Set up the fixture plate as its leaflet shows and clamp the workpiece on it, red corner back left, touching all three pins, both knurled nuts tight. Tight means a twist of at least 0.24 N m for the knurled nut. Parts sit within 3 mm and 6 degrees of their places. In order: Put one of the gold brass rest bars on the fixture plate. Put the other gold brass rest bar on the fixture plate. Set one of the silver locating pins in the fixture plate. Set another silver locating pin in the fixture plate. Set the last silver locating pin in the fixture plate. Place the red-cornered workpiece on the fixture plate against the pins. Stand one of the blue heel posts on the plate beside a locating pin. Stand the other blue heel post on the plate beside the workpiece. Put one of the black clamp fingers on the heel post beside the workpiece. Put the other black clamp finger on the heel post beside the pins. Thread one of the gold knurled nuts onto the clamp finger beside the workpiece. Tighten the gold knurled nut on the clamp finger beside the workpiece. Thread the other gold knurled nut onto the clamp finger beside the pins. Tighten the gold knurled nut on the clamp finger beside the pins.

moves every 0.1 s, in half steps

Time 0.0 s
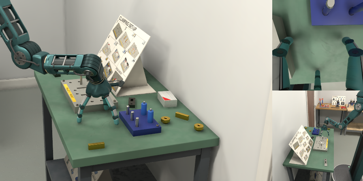C522 R468687646507600499481500402148t500416653i573542653m427542653e399630652

hold
R500492500
R500480500
R500472500499500498500
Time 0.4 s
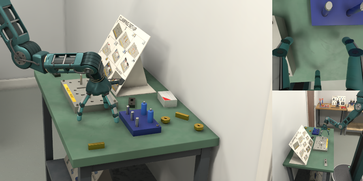C522 R469684645507600498481500402148t500416653i573542653m427542653e399630652

R500470500
R498472496500502496500t500506500i495497500m505497500
R499474492498506490500t500512500i490494500m510494500
R499476487496508486500i490494500m510494500
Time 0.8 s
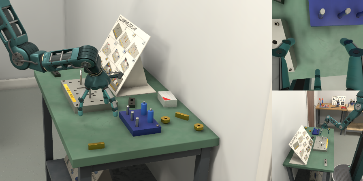C522 R469678644513599497479500402135t500424653i565538653m435538653e397631652

R497476484498508486500t500509500i491495500m509495500
R498478481497508484500t500506500i491495500m509495500
R499484477496508485500t500505500i491495500m509495500
R500488474496508485500t500505500i491495500m509495500
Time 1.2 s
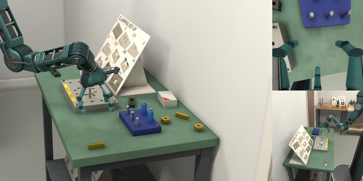C522 R469674640524597494473500404113t500433653i555532653m445532653e392634652

R497490473497508484500t500507500i491495500m509495500
R499492472497508484500t500508500i490495500m510495500
R499494472496508485500t500508500i490494500m510494500
R499494472494506485500t500508500i490494500m510494500
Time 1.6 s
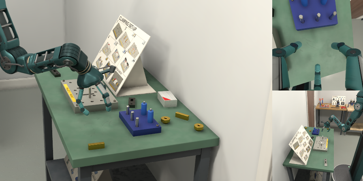C522 R469672633535593489467501406090t500442653i544525653m456525653e387636652

R499496472496508485500t500508500i490494500m510494500
R500496470496508486500t500508500i490494500m510494500
R498498466495510489500t500508500i489494500m511494500
R501498461496510491500t500511500i489494500m511494500
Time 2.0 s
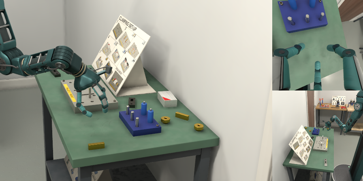C522 R469671626543589484461502408065t500452653i532519653m468519653e383637652

R501498456499510492500t500512500i489493500m511493500
R501498456500510496500t500512500i495497500m505497500
R500500459500512500500t500513499i495497499m505497499
R501500461502512504500t500513499i496498499m504498499
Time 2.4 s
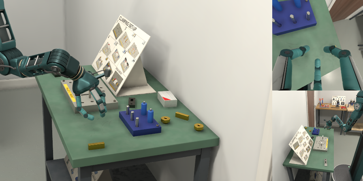C522 R469671617543588481454503411042t500467653i524514653m476514653e383636650

R502500464504510509500t500503499i494496498m506496498
R502498464506508513500t500509496i484491493m516491493
R502500464507508512500t500503500i500500501m500500501
R502500464507510512500t500506499i496498498m504498498
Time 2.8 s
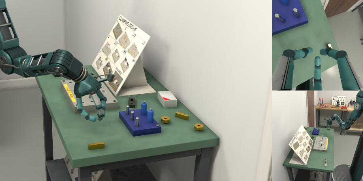C522 R469671609534592482448503415024t500475651i516509650m484509650e388633644

R501500467508508514500t500511497i490494495m510494495
R502500469508508514500t500500502i505503502m495503502
R503500471508508514500t500497502
R503502471508508514500i511506505m489506505
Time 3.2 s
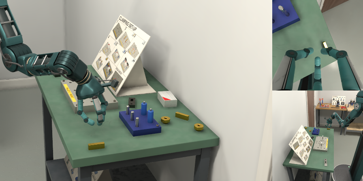C522 R469672602523596487443503418028t500477652i519511652m481511652e394628638

R502502469508508514500
R501502467508508514500
R500504470507508512500
R501506476507506510500
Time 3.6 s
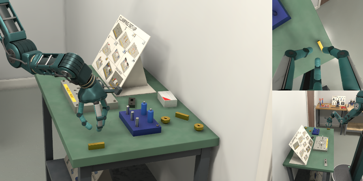C522 R469673596513599492438502422032t500475652i521512652m479512652e400622631

R501508482506506508500
R503510486505504507500
R501512487502504506500
R501508491502502504500
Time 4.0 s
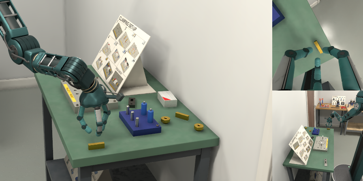C522 R469675593508600495435501424033t500475652i521512653m479512652e403617627

hold
hold
hold
hold
R500504500
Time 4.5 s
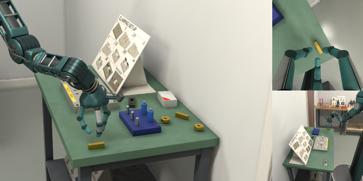C522 R469675593508600495435501424033t500475652i521512653m479512652e404616626

R500526500501502502500
R498548501501504502500t500502500i498499500m502499500
R496558502500504500500t500504500i496497500m504497500
R496552502t500504500
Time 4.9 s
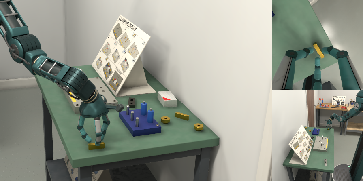C522 R468685593506600495433501425027t500478652i519511653m481511653e404616626

R497530499500502500500t500501500i499499499m501499499
Rt500505498i493496497m507496497
Rt500502500i499499500m501499500
Rt500503499i496498499m504498499
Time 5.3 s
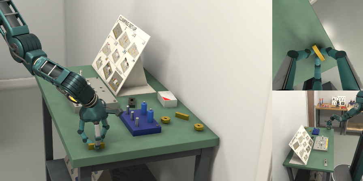C522 R468688593506600495433501426020t500481651i516509652m485509651e405615625

Rt500508496i488493494m511494494
Rt500511495i485491491m514492492
Rt500507497i488493493m511494494
Rt500506497i486492492m510494494
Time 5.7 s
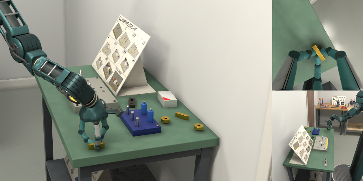C522 R468688593506600495433501426012t500486649i515509651m489506649e405615625

R501496502t500507496i484490490m511493493
R501488502499500498500t500507497
R500468500495500493500t500506497
R498446501492500486500
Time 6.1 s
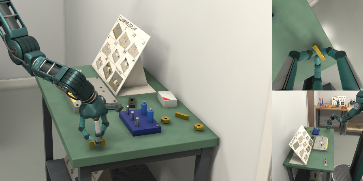C522 R469683593510599493433501426010t500488648i515509651m491505649e403617627

R496428511488500481500
R493418518486500478500t500506497i482490489m511493493
R490416533484498472500t500507496i480489488m513493492
R487418551482498468500
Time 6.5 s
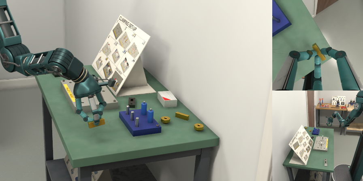C522 R467666597528594482434505425010t500489648i515509651m491505648e393628635

R483430572484498468500
R479448587488498466500
R476470595489498465500i481489488
R475486600493496464500t500506497
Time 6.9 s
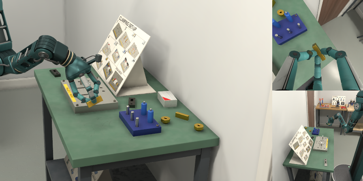C522 R463656616551582474438515423009t500489648i516509651m491505648e378638652

R477494599495494463500
R476500597500494465500
R476502597504494470500
R476502602510492474500m511494492
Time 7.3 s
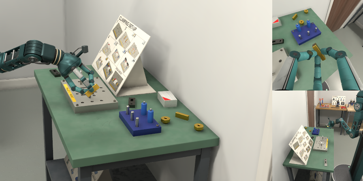C522 R459655638570568478446529421009t500489648i516509651m492505648e357642668

R477500603514490483500
R475500604519490494500i481489489m511494493
R477500603521490504500
R478498601521490513500
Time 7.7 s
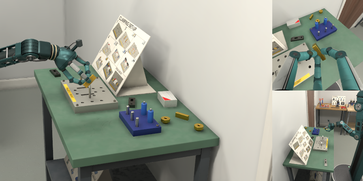C522 R454655661573568492452541422009t500490648i516509651m492505648e343640672

R481498597520492522500
R483498592519492529500
R485496591514492533500t500505498
R483498592511494535500
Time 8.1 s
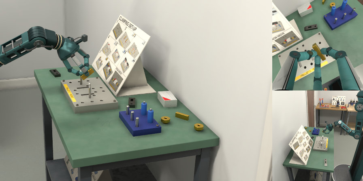C522 R450655682556582504447539425009t500489648i516509651m492505648e346641667

R484502594509496535500m510494493
R484510594505498537500t500504497i482489489
R483524592501498537500i482490490m509495494
R483540588496498537500t500503498i483490491
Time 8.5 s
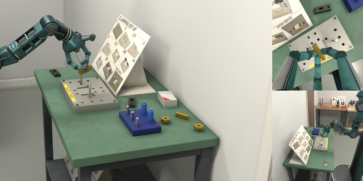C522 R445659702532595506440525424009t500489648i516509652m492505648e359642667

R488560573492500536500i483490490
R492576551489500535500t500505498i481489489m510494494
R496574530488500529500t500505497m510494493
R499558513493500518500
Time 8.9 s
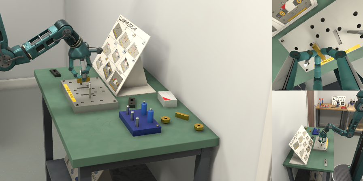C522 R443675712509600497436504423009t500489648i516509652m492505648e370641672

R500536504495500509500
Rt500504498i482490489m509495494
R499500498
Ri481489489m510494494
